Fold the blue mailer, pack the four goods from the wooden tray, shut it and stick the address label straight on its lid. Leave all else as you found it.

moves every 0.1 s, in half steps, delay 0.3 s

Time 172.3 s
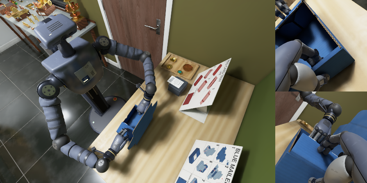C557 R459722304533580551543439567056t515512624i524581626m506584626r490541566l479539560e364703291 L488733351502600502562497578003t516464624i523445623m505446623r490457556l478458551e499686445

R508502506473500517500t501513498i499493499m500493498r500500498l500500498e508472481
R508504506473500517500t502522495i499488498m500488497r500500497l500500497
R506508505472500518500t502528492i499484497m499485496r500500497
R505510507472500518500t501517496i500491499m500494499r500500497l501500497
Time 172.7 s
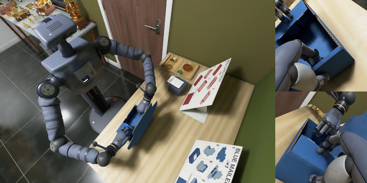C557 R459723305521592534549460577047t515517624i524578626m506581626r490541566l479539559e365698287 L488733351502600502562497578003t516464624i523445623m505446623r490457556l478458551e499686445

R505510509472500518500t500509499i500497500m500500501r500500497
R507510511475498518500r500500497l501501498
R508510509476498516500t501509498m500500501r500500497l500500498
R505514507477500515500t501515497i500496500m500495500l500501498
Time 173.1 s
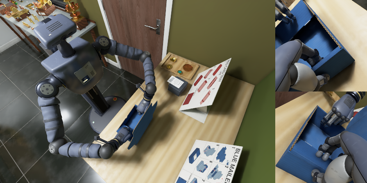C557 R459725305508599513553484583026t515527623i523567624m506568622r490541562l479539556e368693284 L488733351503600503562496578003t516464624i523445623m505446623r490457556l478458551e499686445

R505516507479500513500m500495499r500501498
R503518505484498510500t501516496i500494499m500496499l500501499
R503518503493498505500t502518495i499494498m500495498r499502499
R502518501t502520495i499494499m500495499r499501500
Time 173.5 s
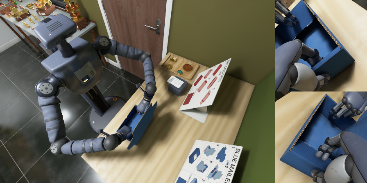C557 R459726305498600496554504584026t516527623i523567624m506568624r490540559l479540554e373689283 L488733351503600502562497578003t516464624i523445623m505446623r490457556l478458551e499686445

R500518500502500501500t502520494
R498516499507500498500t502520494i500496500m500497500
R498516496516500493500t502522493i500494499m500495499
R497518495523498488500t502522492i499493498m499494498
